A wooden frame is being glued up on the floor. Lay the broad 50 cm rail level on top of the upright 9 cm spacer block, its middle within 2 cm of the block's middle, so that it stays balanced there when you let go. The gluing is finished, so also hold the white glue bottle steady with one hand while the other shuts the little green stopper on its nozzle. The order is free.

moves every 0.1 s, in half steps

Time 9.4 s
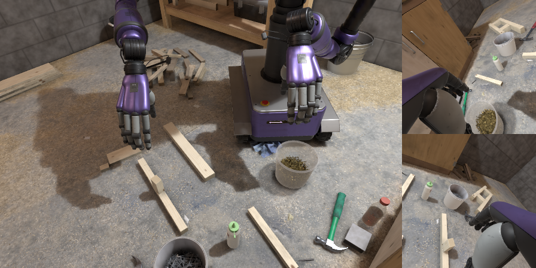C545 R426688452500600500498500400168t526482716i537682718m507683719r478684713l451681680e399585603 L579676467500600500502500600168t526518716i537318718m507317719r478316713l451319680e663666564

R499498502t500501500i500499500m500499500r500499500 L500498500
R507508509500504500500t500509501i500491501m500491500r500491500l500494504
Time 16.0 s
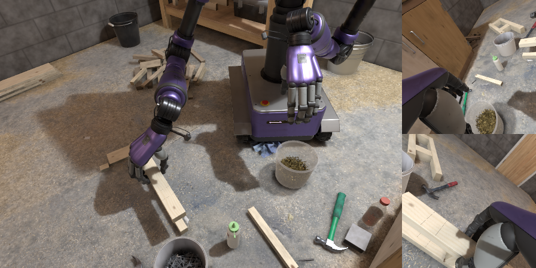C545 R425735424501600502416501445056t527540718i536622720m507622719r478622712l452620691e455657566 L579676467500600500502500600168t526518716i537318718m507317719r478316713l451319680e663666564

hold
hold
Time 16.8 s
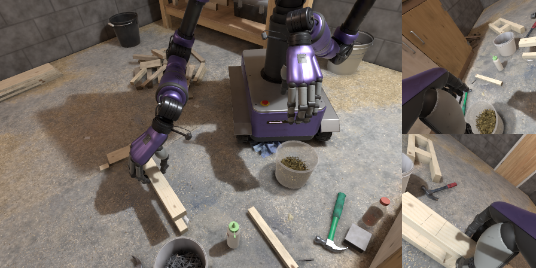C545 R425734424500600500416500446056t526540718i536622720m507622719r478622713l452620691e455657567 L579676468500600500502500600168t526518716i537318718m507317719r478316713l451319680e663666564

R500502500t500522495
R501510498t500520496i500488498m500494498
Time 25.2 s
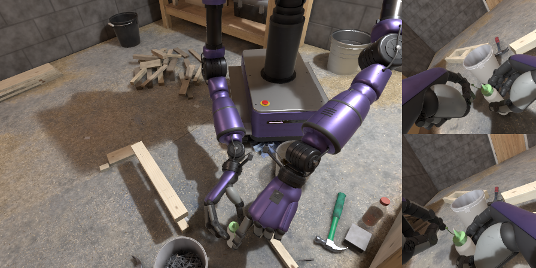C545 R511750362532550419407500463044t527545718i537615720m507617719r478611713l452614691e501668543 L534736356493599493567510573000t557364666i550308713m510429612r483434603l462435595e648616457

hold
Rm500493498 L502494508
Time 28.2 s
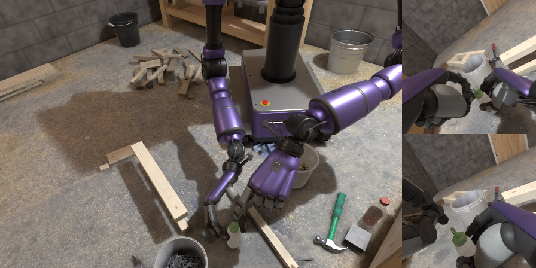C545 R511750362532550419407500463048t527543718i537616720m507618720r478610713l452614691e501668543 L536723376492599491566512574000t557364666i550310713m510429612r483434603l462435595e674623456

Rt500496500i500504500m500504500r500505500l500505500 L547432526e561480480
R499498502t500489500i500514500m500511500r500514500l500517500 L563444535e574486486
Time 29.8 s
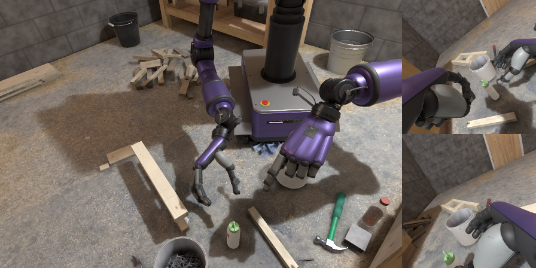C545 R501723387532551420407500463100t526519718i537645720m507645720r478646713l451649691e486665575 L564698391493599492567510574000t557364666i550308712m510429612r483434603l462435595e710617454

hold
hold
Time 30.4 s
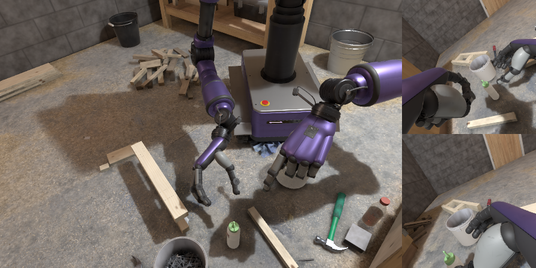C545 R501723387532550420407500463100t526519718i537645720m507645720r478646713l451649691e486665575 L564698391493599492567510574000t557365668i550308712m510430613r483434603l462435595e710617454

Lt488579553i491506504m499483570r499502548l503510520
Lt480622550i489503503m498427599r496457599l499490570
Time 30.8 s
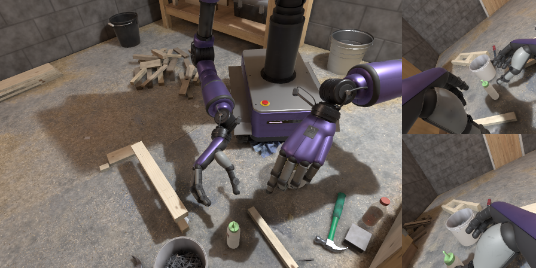C545 R501723387532550420407500463100t526519718i537645720m507645720r478646713l451649691e486665575 L564698391493599493567510574135t536491723i538314717m508345719r478369713l460400685e710617454

Lt487539493m499455505l493404517
Lt493520495m500485499l496455493
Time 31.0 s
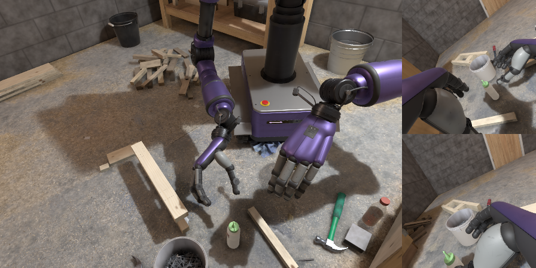C545 R501723387532550420407500463100t526519718i537645720m507645720r478646713l451649691e486665575 L564698391493599492567510574166t528512718i537317718m507322720r478322714l451330685e710617454

Lm500494499r500491498l501485494
Ll499491495
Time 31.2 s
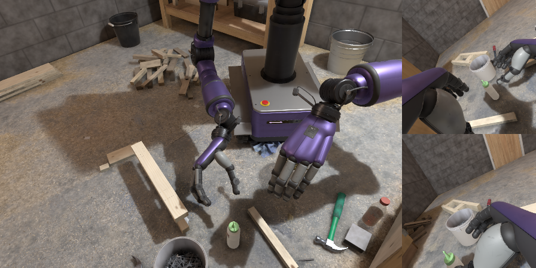C545 R501723387532550420407500463100t526519718i537645720m507645720r478646713l451649691e486665575 L564698391493599492567510574168t527518716i537317718m507318719r478319713l452326684e710617454

hold
hold
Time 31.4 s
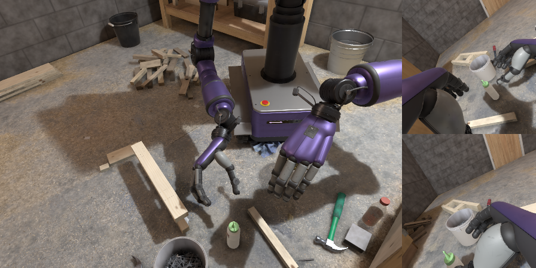C545 R501723387532550420407500463100t526519718i537645720m507645720r478646713l451649691e486665575 L564698391493599492567510574168t526519716i537317718m507317719r478317712l451320680e710617454

hold
Ll500501501
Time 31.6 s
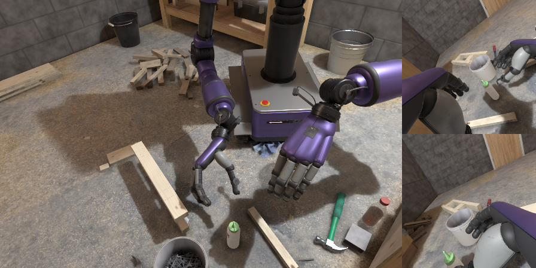C545 R501723387532550420407500463100t526519718i537645720m507645720r478646713l451649691e486665575 L564698391493599492567510574168t526519716i537317718m507317719r478317712l451320680e710617454

hold
Ll500499500
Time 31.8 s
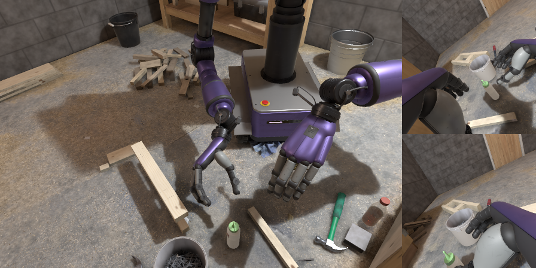C545 R501723387532550420407500463100t526519718i537645720m507645720r478646713l451649691e486665575 L564698391493599492567510574168t526519716i537317718m507317719r478317712l451320681e710617454

hold
hold
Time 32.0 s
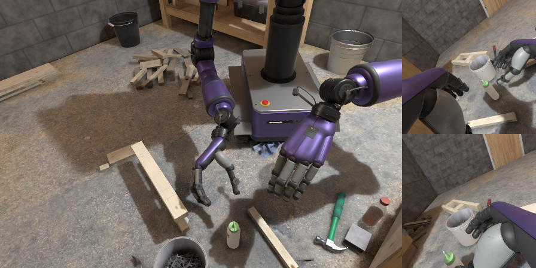C545 R501723387532550420407500463100t526519718i537645720m507645720r478646713l451649691e486665575 L564698391493599492567510574168t526519716i537317718m507317719r478317712l451321681e710617454

hold
hold
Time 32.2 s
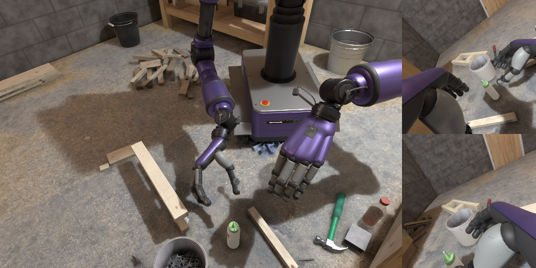C545 R501723387532550420407500463100t526519718i537645720m507645720r478646713l451649691e486665575 L564698391493599492567510574168t526519716i537317718m507317719r478317712l451321681e710617454

done
